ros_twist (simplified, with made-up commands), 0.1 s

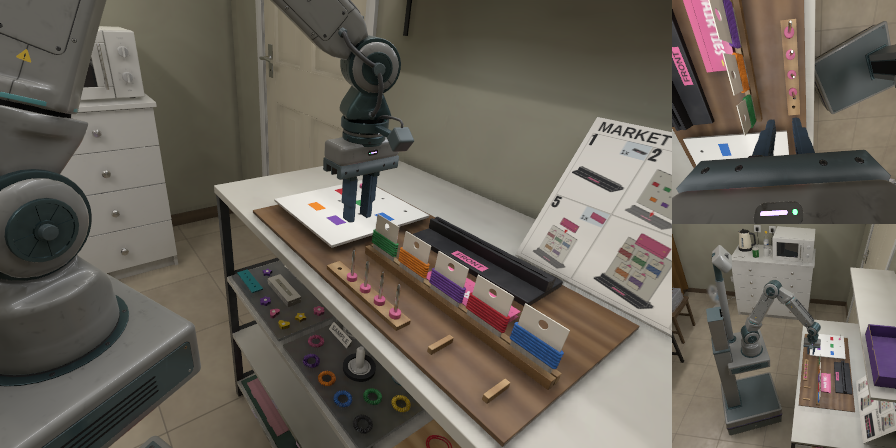R 437 -214 130, 1 1 -100, -91 41 -1, 24. Base. Camera -79 -477 409, 76 45 -47, 53 -85 5

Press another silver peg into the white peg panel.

twist: {linear: {x: -0.066, y: -0.028, z: -0.164}, angular: {x: 0.00, y: 0.00, z: 0.00}}
gripper: {position: 0.024}
cmd_vel: {linear: {x: 0.000, y: 0.000}, angular: {z: 0.00}}
